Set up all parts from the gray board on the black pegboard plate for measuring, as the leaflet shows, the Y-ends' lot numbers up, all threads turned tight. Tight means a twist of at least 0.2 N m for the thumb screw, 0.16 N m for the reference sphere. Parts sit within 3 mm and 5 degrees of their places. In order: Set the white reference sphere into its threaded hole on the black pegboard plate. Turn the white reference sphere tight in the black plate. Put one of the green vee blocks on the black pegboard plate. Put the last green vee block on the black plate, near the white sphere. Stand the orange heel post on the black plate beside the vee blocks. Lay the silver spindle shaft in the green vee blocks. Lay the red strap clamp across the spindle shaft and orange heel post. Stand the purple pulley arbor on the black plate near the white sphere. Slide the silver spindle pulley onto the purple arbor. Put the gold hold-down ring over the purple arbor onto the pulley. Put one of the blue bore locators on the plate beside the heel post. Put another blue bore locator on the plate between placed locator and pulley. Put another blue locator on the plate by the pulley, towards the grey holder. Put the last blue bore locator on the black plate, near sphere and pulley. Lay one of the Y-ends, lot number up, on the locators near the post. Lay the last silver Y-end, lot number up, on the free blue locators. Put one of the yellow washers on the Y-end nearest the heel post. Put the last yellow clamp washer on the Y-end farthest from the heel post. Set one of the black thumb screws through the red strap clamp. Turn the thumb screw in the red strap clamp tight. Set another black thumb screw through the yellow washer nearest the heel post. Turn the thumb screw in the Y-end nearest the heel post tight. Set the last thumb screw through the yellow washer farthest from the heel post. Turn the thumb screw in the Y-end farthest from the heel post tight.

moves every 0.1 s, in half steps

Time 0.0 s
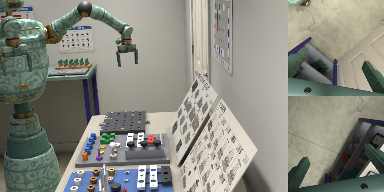C516 R343582671500600500581500559110e277548691 L467608818499600500587500549110e413516788

R499498502
R490500501500504500500
R476500504500508500500 L499498502
R454500507500512500500
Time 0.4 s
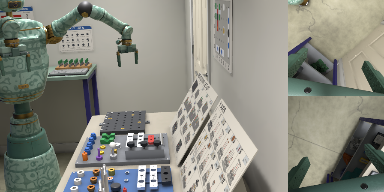C516 R340582672500600500583500556110e274548690 L467609818499600500587500549110e413517788

R429498509500514500500
R412498510500514500500
R406498513502514501500
R403498514502514501500
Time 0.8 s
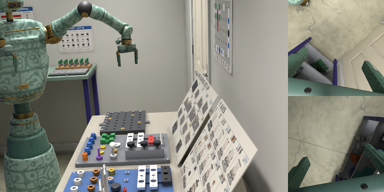C516 R324582674501600499588500548110e256547686 L467608818499600500587500549110e413517788

R403498514502512501500e402502497
R405500515502512501500
R408500513502514501500
R424498510502514501500
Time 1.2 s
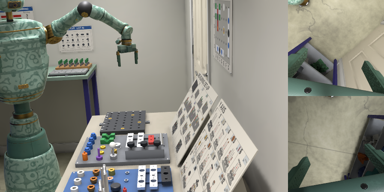C516 R302582677501600499592500538110e236547687 L467608818499600500587500549110e413517788

R446500507502514501500
R469500505502510501500
hold
L500500500
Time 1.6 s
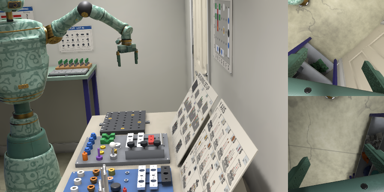C516 R297582678501600500594500533110e228547688 L467608818499600500587500549110e413517788

hold
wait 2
B501499501
B502498502
B504496503
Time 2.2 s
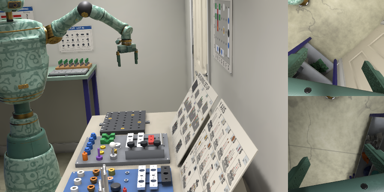C516 R297582677500600500594500533110e228547688 L467608818499600500587500549110e412517788

B505495503
B506494504
B507494505
B508492506
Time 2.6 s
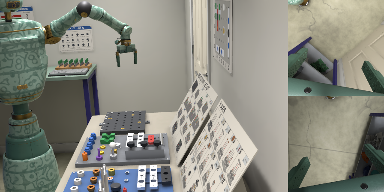C516 R298582674500600500594500534110e229547683 L466608817499600500587500550110e412517786

B509491506
B510490507
B511489508
B513488509
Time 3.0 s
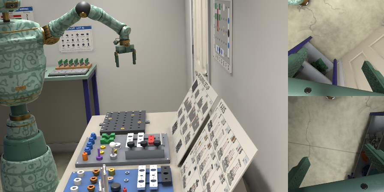C516 R299582668500600500593500536110e230547676 L464608815499600500586500552110e411517783

B514487510
B515486511
B516485511
B517484511
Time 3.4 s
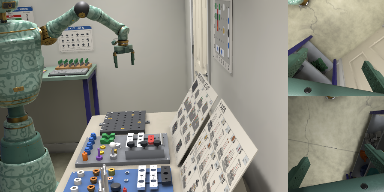C516 R301582661500600500592500539110e232547666 L462608812499600500584500554110e409517778

B517483512
B518482514
B520481514
B521480515
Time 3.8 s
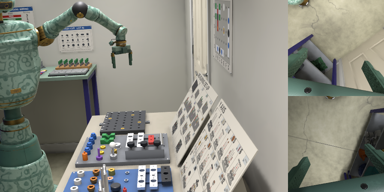C516 R304582650500600500590500543110e235547653 L458608808499600500582500558110e407517772

B521479515
B522478516
B523478516
B524477517
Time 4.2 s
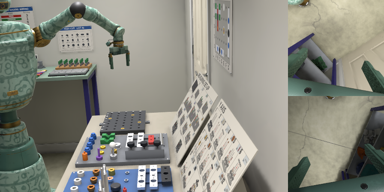C516 R308582638500600500588500547110e238547638 L455608803499600500579500561110e406517764

B525477517
B526476518
B526475519
B527474519
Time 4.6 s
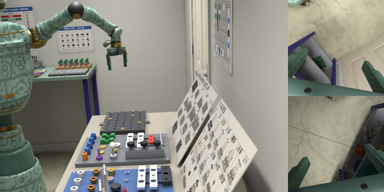C516 R314582624500600500586500552110e244547620 L451608797499600500575500566110e404517756

B527474519
B528473519
B529473520
B529473521
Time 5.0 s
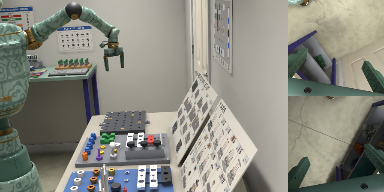C516 R320582609500600500582500557110e251547602 L448608790499600500572500570110e403517746

B530472521
B530471521
B531471522
B531471522
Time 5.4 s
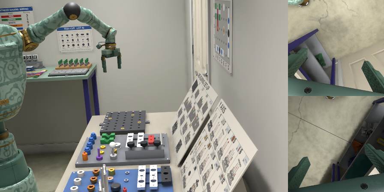C516 R328582594500600500579500562110e260547582 L444608782499600500567500574110e402517736

B531470522
B531470522
B532470522
B532470522
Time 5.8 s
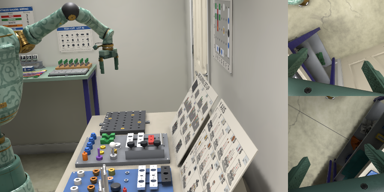C516 R337582581500600500575500566110e270547562 L441608775499600500563500578110e402517725

B532470522
B532470523
B532470523
B532470522
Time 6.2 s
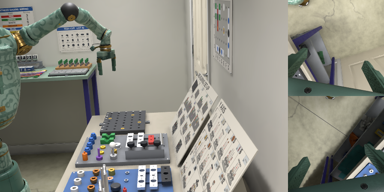C516 R349582564500600500570500572110e282547543 L438608766499600500557500583110e403517715

B532470522
B532470522
B532469523
B531470522
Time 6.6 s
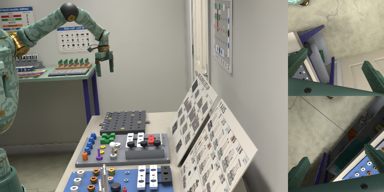C516 R360582550500600500565500576110e295547525 L437608757499600500551500586110e405517704

B531470522
B531471522
B531471522
B531471521
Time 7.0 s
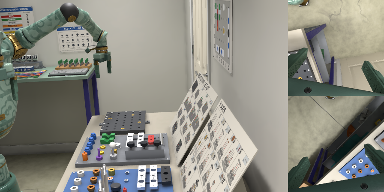C516 R373582537500600500560500580110e310547507 L435608749499600500545500589110e407517693

B530471521
B529472521
B529473521
B529473520
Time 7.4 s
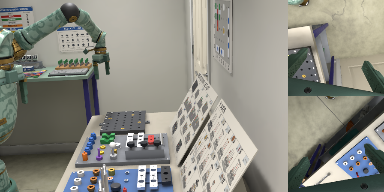C516 R385582525500600500555500584110e324547492 L434608741499600500540500592110e409517684

B528473520
B527474519
B527475518
B526475518
